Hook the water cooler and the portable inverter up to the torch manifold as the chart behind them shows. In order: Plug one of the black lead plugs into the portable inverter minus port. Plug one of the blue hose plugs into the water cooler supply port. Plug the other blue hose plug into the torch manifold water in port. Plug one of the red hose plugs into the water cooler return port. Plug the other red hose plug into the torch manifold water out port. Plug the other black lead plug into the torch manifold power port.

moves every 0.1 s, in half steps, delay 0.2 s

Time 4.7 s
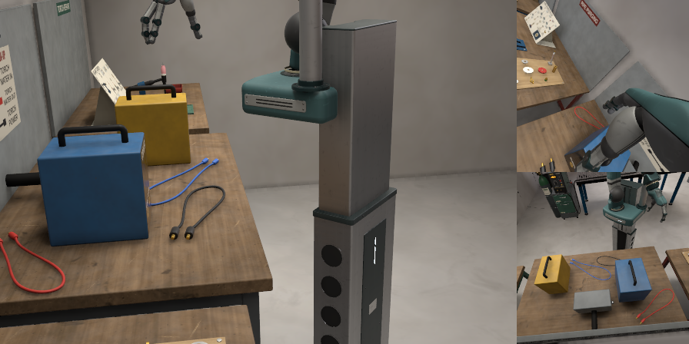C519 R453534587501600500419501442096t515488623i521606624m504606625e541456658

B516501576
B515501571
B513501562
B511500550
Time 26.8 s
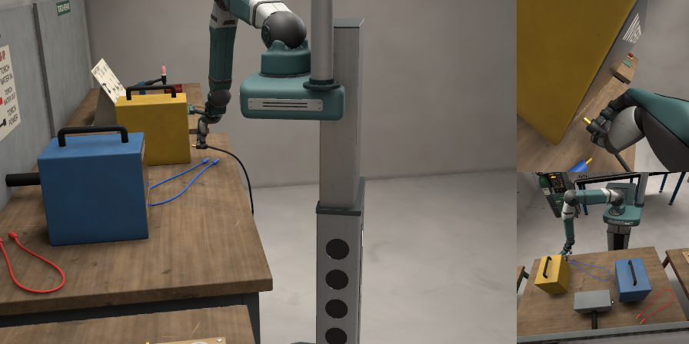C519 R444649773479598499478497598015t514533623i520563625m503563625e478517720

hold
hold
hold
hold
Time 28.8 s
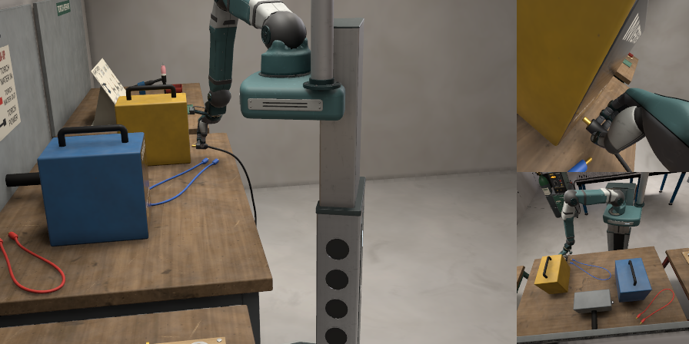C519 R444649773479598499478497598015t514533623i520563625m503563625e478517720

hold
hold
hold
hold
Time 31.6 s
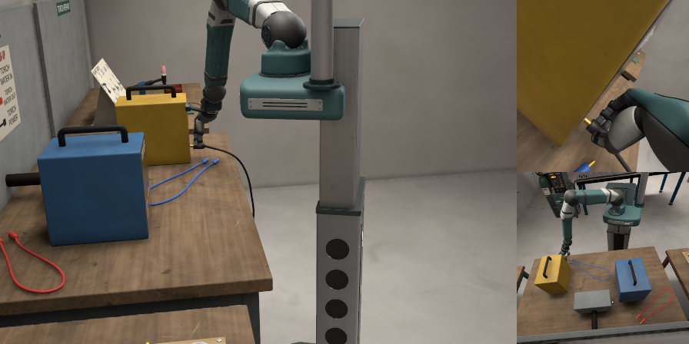C519 R441649773483598491476505597015t513533623i520563625m503563625e477516719

R496500499498498498500
R494500499
R493500497t505531486i500478491m501490497
R493500497
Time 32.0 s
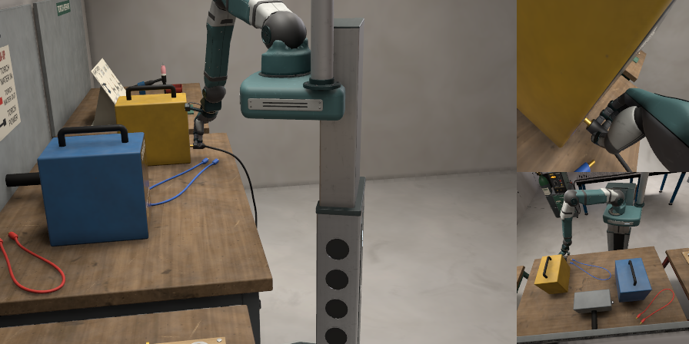C519 R441649773484598490476506597015t513533623i520563625m503563625e477516719

hold
hold
hold
R495500497493500497500
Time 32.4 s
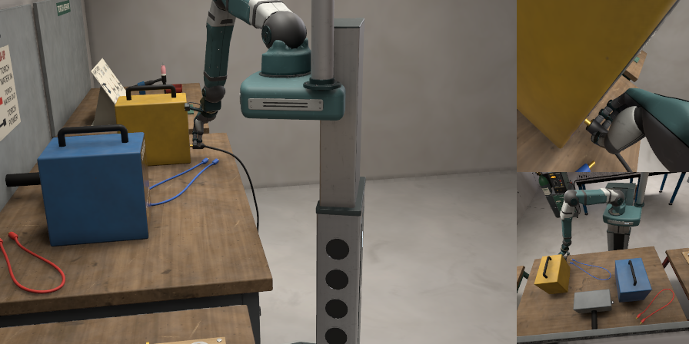C519 R440649773484598490476506597015t513533623i523563625m504563626e477516719

R494500499489500494500
R492498499487498492500
R491498495487498492500
R487498494491496493500
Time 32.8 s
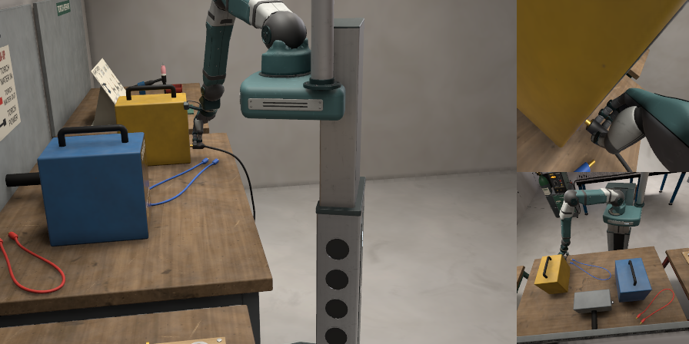C519 R440649773487598484476513596015t513533623i523563625m504563626e477516719

R485500492497494496500t506531486m501489496
R482500491502492498500
R482500491
R482500491
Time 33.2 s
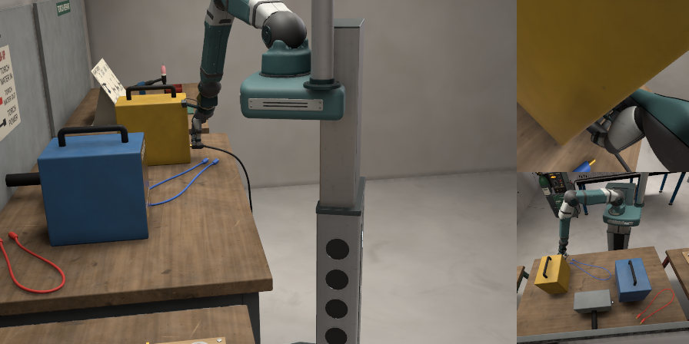C519 R439649773491598480474517595015t514533623i523563625m505563626e476516719

R482500491
R482500491500496500500t505532485i498480491m500488494
hold
hold
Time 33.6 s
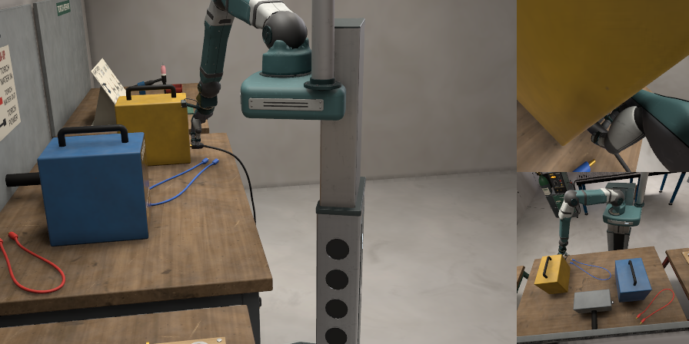C519 R439649773491598480474517595015t513533623i522563625m504563625e476516719

R483500493500498500500
hold
R485500492
hold
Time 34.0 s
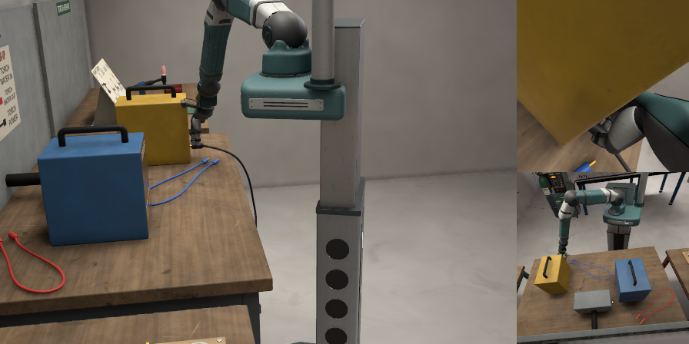C519 R439649773491598480473517595015t512533623i522563625m504563625e476517718

hold
hold
hold
hold
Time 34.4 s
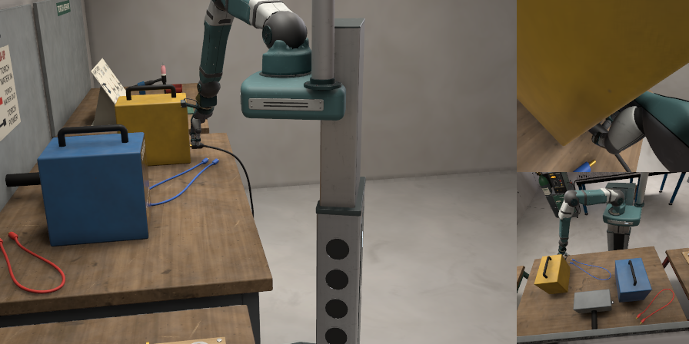C519 R439649773491598480473517595015t512533623i522563625m504563625e476517718

hold
hold
hold
hold
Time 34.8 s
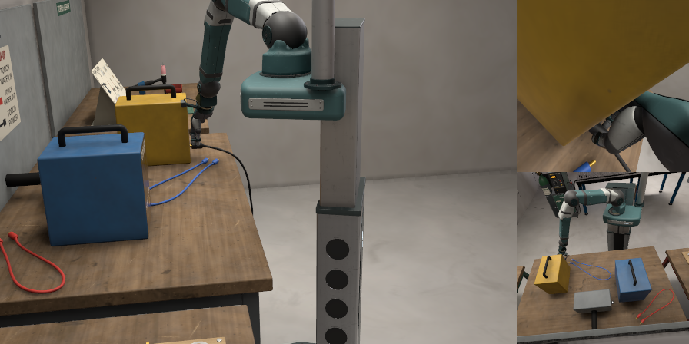C519 R439649773491598480473517595015t512533623i522563625m504563625e476517718

hold
hold
hold
hold
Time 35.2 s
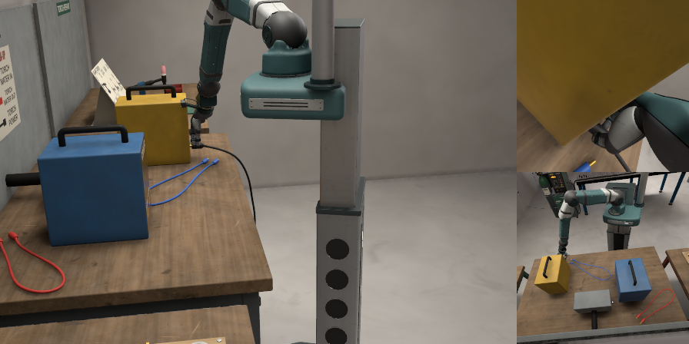C519 R439649773491598480473517595015t512533623i522563625m504563625e476517718

hold
hold
hold
hold
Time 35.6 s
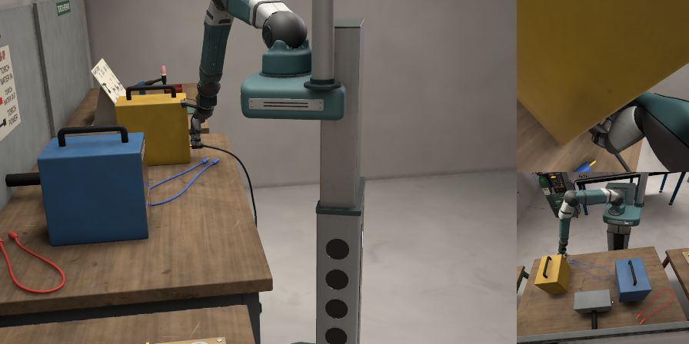C519 R439649773491598480473517595015t512533623i522563625m504563625e476517718

hold
hold
hold
hold
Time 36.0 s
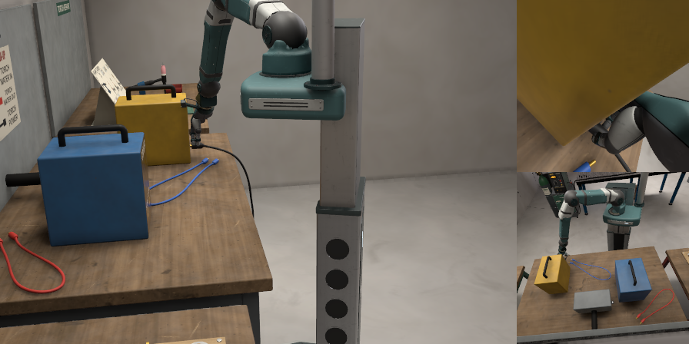C519 R439649773491598480473517595015t512533623i522563625m504563625e476517718

hold
hold
hold
hold
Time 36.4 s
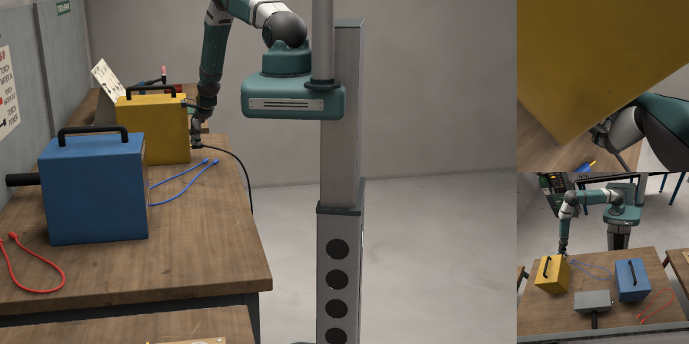C519 R439649773491598480473517595015t512533623i522563625m504563625e476517718

hold
hold
hold
hold
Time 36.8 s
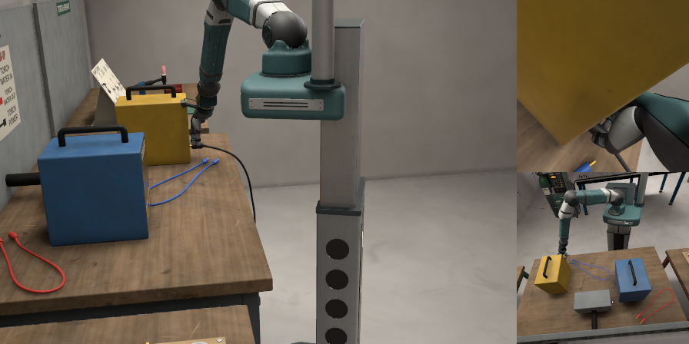C519 R439649773491598480473517595015t512533623i522563625m504563625e476517718

hold
hold
hold
hold
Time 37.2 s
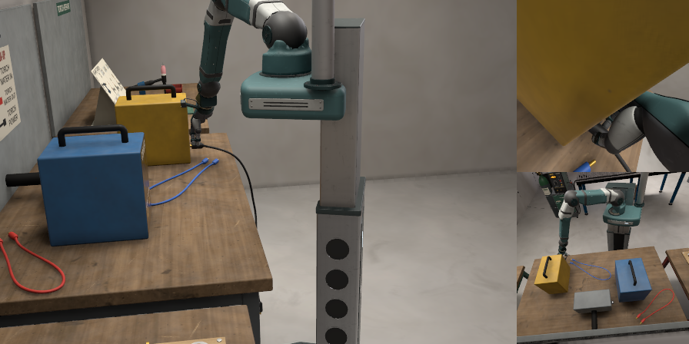C519 R439649773491598480473517595015t512533623i522563625m504563625e476517718

hold
hold
R488500490
R490502489
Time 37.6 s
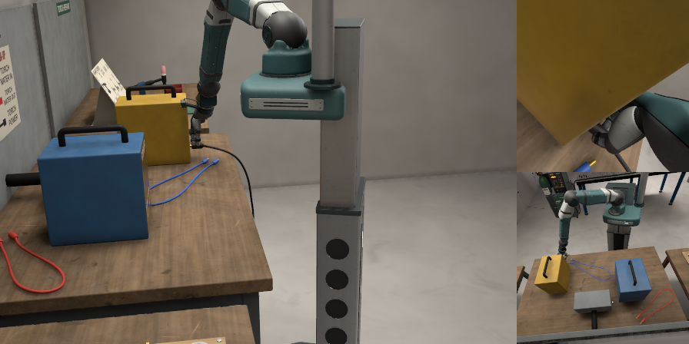C519 R439649773491598480473517595015t512533623i522563625m504563625e476517718

R488502488
hold
R484502488
R482502487
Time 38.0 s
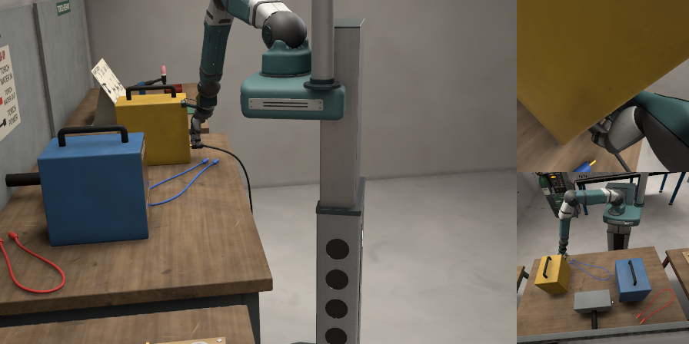C519 R439649773491598480473517595015t513533623i522564625m504563625e476516718

R482502487
R482502489
R482502489
hold
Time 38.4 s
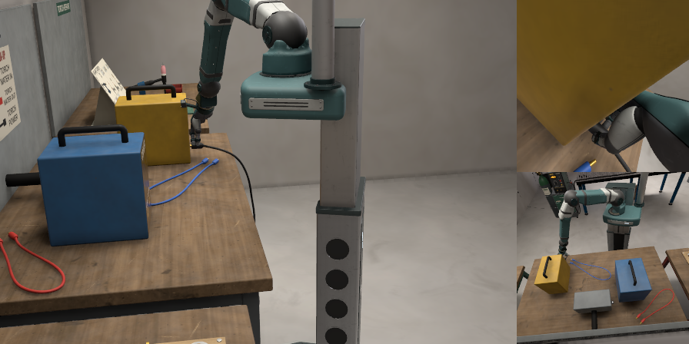C519 R439649773491598480473517595015t512533623i522564625m504563625e476516718

hold
hold
hold
hold
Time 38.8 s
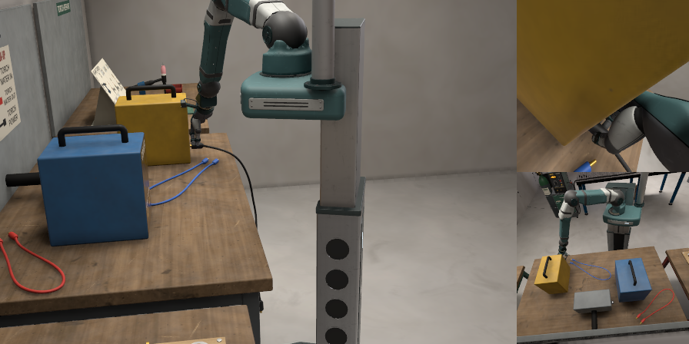C519 R439649773491598480473517595015t512533623i522564625m504564625e476516718

hold
hold
hold
hold
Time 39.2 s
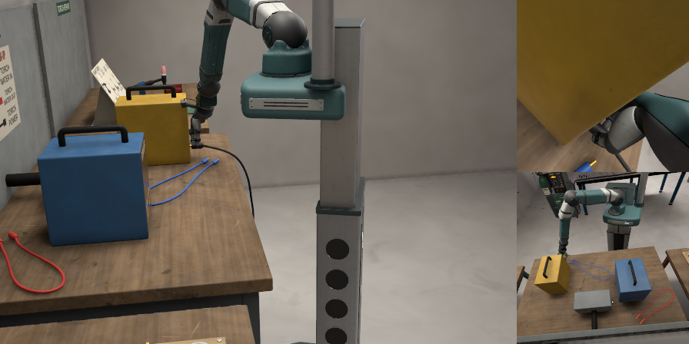C519 R439649773491598480473517595015t512533623i522564625m504564625e476516718

hold
hold
hold
hold
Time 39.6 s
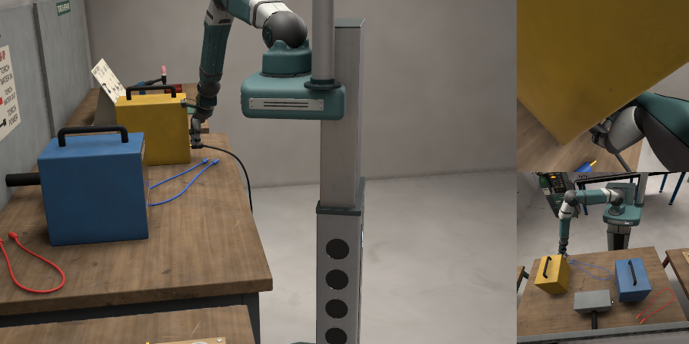C519 R439649773491598480473517595015t512533623i522564625m504564625e476516718

hold
hold
hold
hold
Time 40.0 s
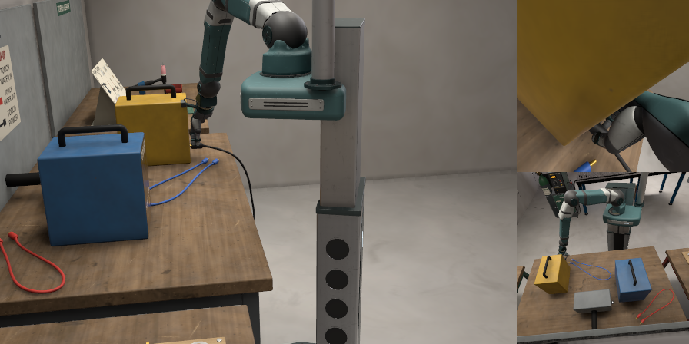C519 R439649773491598480473517595015t512533623i522564625m504564625e476516718

hold
hold
hold
hold
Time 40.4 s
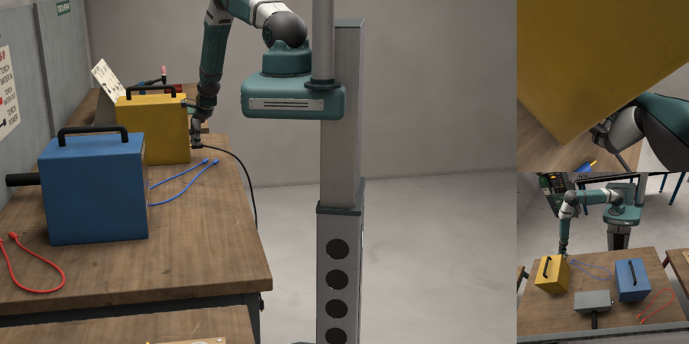C519 R439649773491598480473517595015t512533623i522564625m504564625e476516718

hold
hold
hold
hold
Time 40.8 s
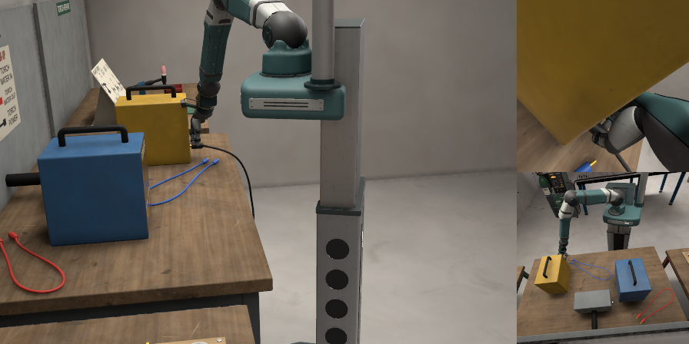C519 R439649773491598480473517595015t512533623i522564625m504564625e476516718

hold
hold
hold
hold
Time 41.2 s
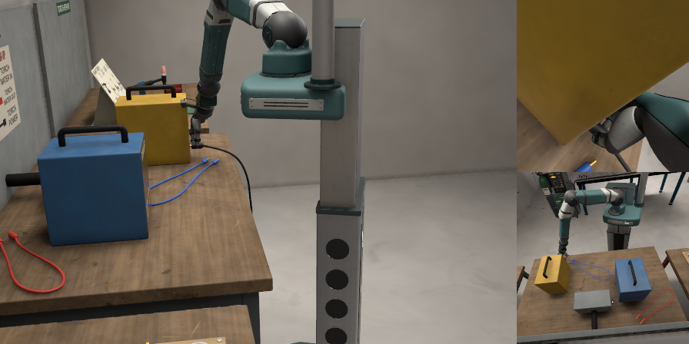C519 R439649773491598480473517595015t512533623i522564625m504564625e476516718

hold
hold
hold
hold
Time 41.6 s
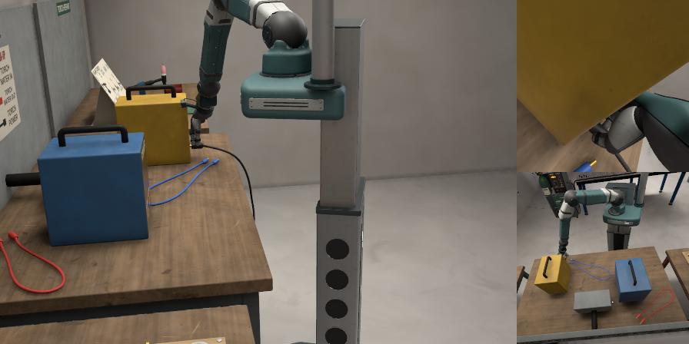C519 R439649773491598480473517595015t512533623i522564625m504564625e476516718

hold
hold
hold
hold
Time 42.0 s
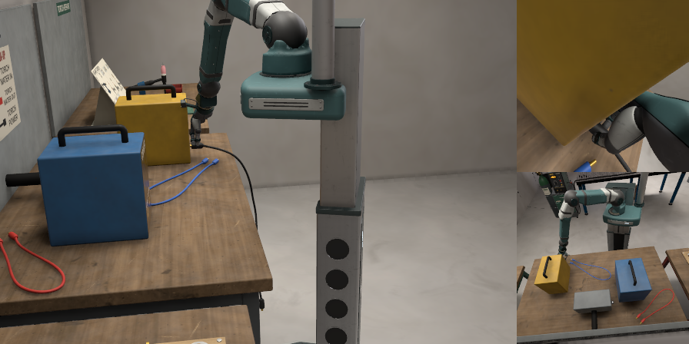C519 R439649773491598480473517595015t512533623i522564625m504564625e476516718

hold
hold
hold
hold
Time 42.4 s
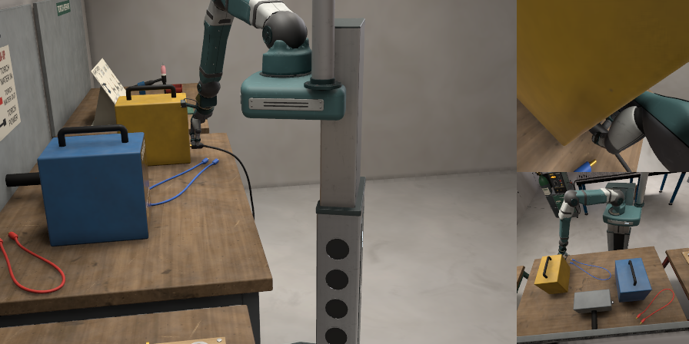C519 R439649773491598480473517595015t512533623i522564625m504564625e476516718

hold
hold
hold
hold
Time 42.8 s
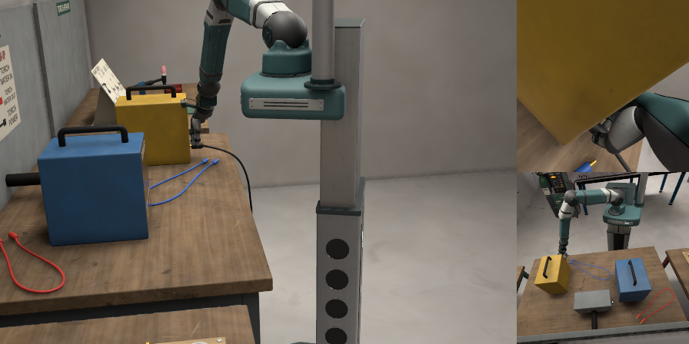C519 R439649773491598480473517595015t512533623i522564625m504564625e476516718

hold
hold
hold
hold
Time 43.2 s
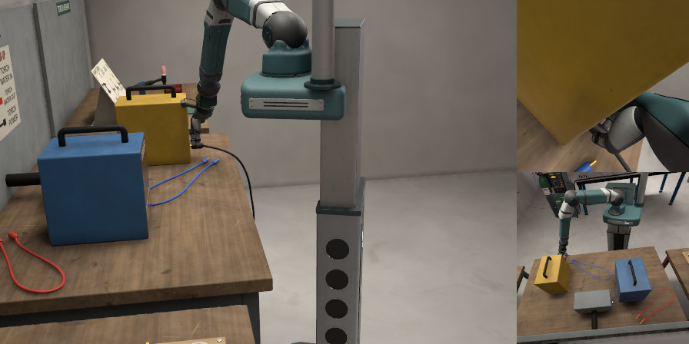C519 R439649773491598480473517595015t512533623i522564625m504564625e476516718

hold
hold
hold
hold
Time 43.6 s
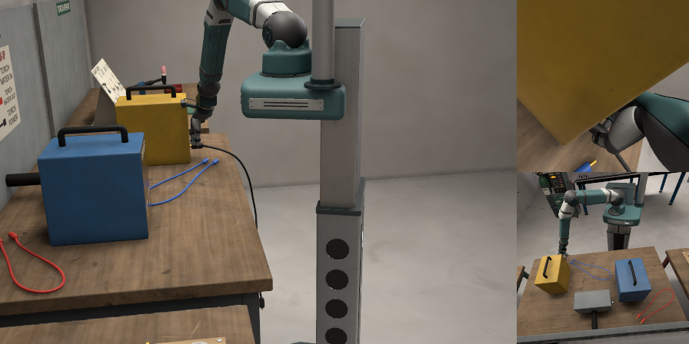C519 R439649773491598480473517595015t512533623i522564625m504564625e476516718

hold
hold
hold
hold
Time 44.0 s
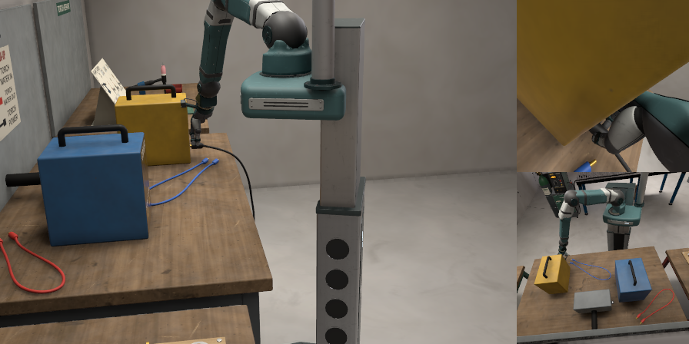C519 R439649773491598480473517595015t512533623i522564625m504564625e476516718

hold
hold
hold
hold
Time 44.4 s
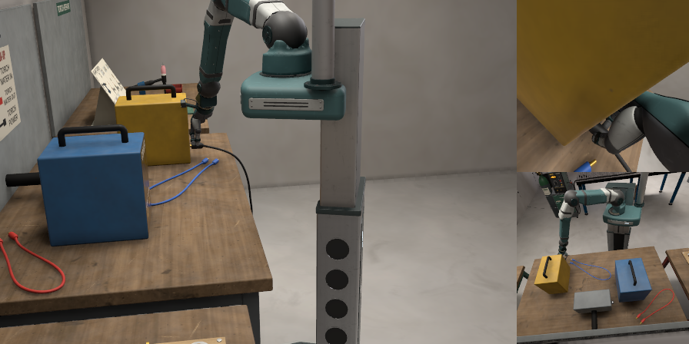C519 R439649773491598480473517595015t512533623i522564625m504564625e476516718

hold
hold
hold
hold
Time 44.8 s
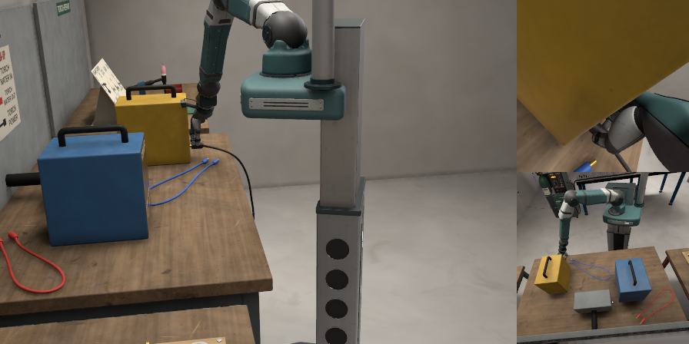C519 R439649773491598480473517595015t512533623i522564625m504564625e476516718

hold
hold
hold
hold
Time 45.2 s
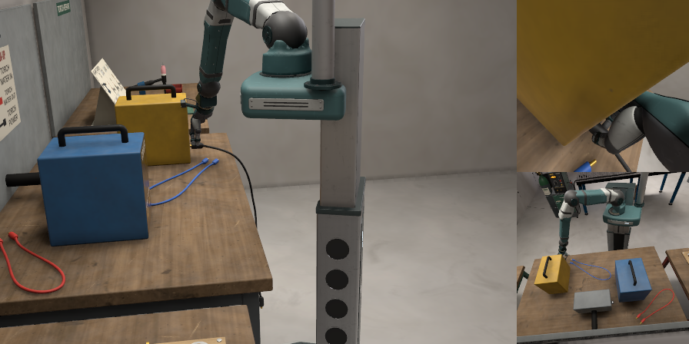C519 R439649773491598480473517595015t512533623i522564625m504564625e476516718

hold
hold
hold
hold
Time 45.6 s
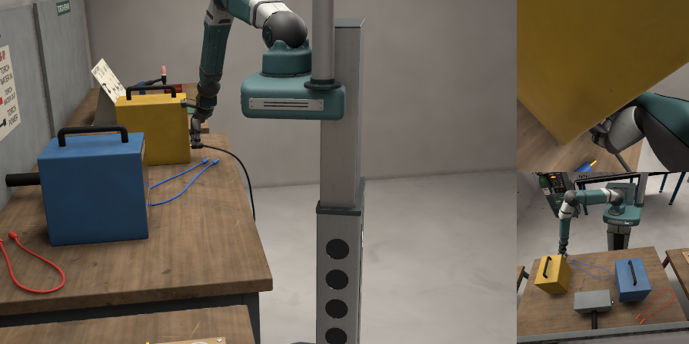C519 R439649773491598480473517595015t512533623i522564625m504564625e476516718

hold
R487502494
R490502498
R488502498
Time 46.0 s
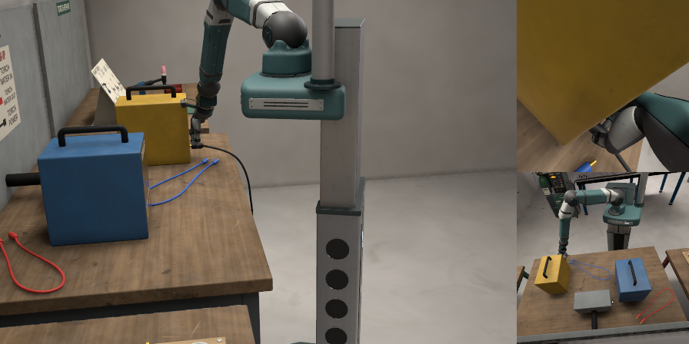C519 R439649773491598480473517595015t513533623i522563625m504563625e476516718

R484502500
hold
R480500499
hold
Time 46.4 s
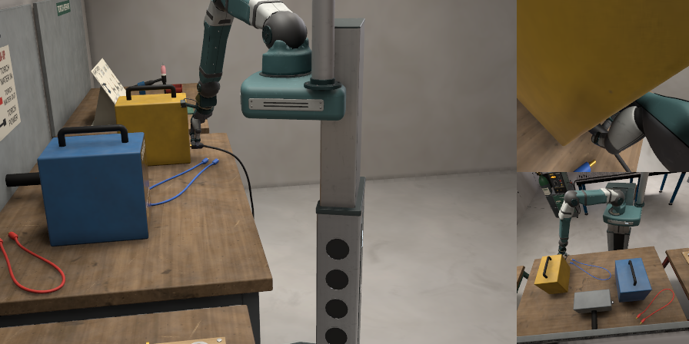C519 R439649773491598480473517595015t513532623i522563624m504563625e476517719

hold
hold
R482500499
hold
